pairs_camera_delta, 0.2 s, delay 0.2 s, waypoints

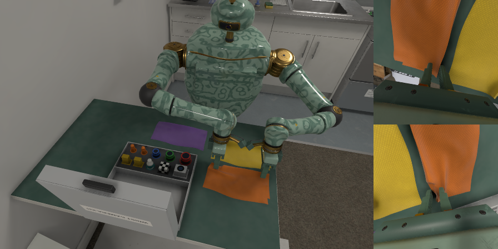R 123 161 958, -6 85 52, -21 50 -84, 18. L 305 193 932, -6 84 53, 21 -51 83, 18. Base. Camera 798, 1 -73 -69

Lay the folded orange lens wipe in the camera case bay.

R: position x=+0 y=-15 z=-14 | L: position x=+0 y=-22 z=-21 rotation rx=-0.7 ry=+0.0 rz=+0.0 | base forward=+0 left=+0 turn_left=+0.1
